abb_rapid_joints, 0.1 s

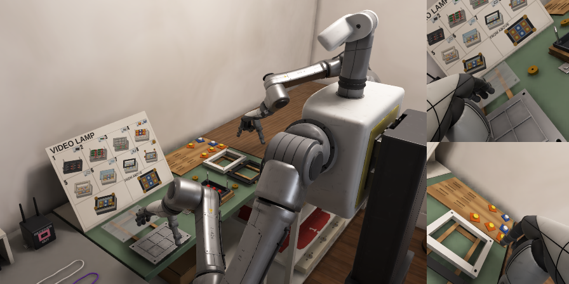R joints 55 82 -65 120 -129 57 -115, 541 -311 123, 0 0 -100, 100 0 0, 73, tips 9 -10 133, 16 110 135, 7 47 80, -11 43 71. L joints -3 39 -24 139 10 -85 43, 459 287 47, 2 0 -100, -100 0 -2, 104, tips 7 24 126, 25 -127 126, 6 -127 127, -11 -127 122. Torso joints 796. Base. Camera -246 914 830, 56 -70 -45, -78 -63 1
T_ROB_R: MoveAbsJ [54.8,82.0,-64.8,120.3,-129.1,57.1,-115.4], vmax, fine, tool0;
T_ROB_R: g_MoveTo 72.5;
T_ROB_R: Set_thumb [8.8,-9.9,133.1];
T_ROB_R: Set_index [16.4,110.4,134.9];
T_ROB_R: Set_middle [6.8,47.3,80.2];
T_ROB_R: Set_ring [-11.1,43.2,71.3];
T_ROB_L: MoveAbsJ [-2.8,39.3,-24.0,138.8,10.1,-84.9,42.8], vmax, fine, tool0;
T_ROB_L: g_MoveTo 103.7;
T_ROB_L: Set_thumb [7.1,24.5,126.1];
T_ROB_L: Set_index [24.7,-126.6,125.9];
T_ROB_L: Set_middle [6.1,-127.1,126.8];
T_ROB_L: Set_ring [-11.1,-127.3,122.3];
Set_torso [796.0];
Set_base [0.0,0.0,0.0];

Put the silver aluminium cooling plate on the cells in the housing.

T_ROB_R: g_MoveTo 72.4;
T_ROB_R: Set_thumb [9.2,-9.6,132.8];
T_ROB_R: Set_index [15.9,112.0,134.2];
T_ROB_R: Set_middle [6.5,46.6,80.9];
T_ROB_R: Set_ring [-11.2,43.2,71.2];
T_ROB_L: MoveAbsJ [-3.1,39.1,-24.2,138.4,9.7,-84.3,42.7], vmax, fine, tool0;
T_ROB_L: Set_thumb [7.1,22.5,126.1];
T_ROB_L: Set_index [24.7,-124.6,126.9];
T_ROB_L: Set_middle [6.1,-124.1,127.8];
T_ROB_L: Set_ring [-11.1,-126.3,123.3];
Set_base [0.2,0.0,0.0];
